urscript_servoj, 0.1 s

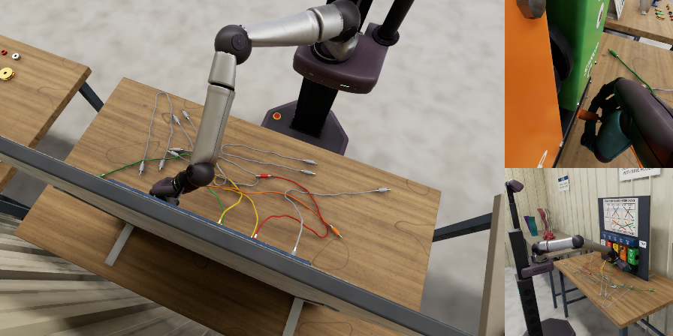R joints 42 80 51 58 70 -54 -46, 739 -311 62, 46 1 -89, 0 -100 -1, 1, tips 15 37 105, 18 61 107, 7 46 63, -10 44 56, -22 42 51. Torso joints 701. Base. Camera 837 43 998, -34 -14 -93, -39 92 0
servoj([0.7292, 1.4044, 0.8926, 1.0205, 1.2189, -0.9443, -0.8114])
rq_move(253)
set_thumb([0.015, 0.037, 0.105])
set_index([0.018, 0.061, 0.107])
set_middle([0.007, 0.046, 0.063])
set_ring([-0.010, 0.044, 0.056])
set_little([-0.022, 0.042, 0.051])
set_torso([0.701])
set_base([0.000, 0.000, 0.0000])

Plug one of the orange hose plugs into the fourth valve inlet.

servoj([0.7271, 1.4029, 0.8949, 1.0190, 1.2196, -0.9396, -0.8195])
rq_move(255)
set_thumb([0.021, 0.055, 0.094])
set_index([0.022, 0.042, 0.095])
set_ring([-0.011, 0.044, 0.056])
set_base([0.000, 0.000, 0.0002])
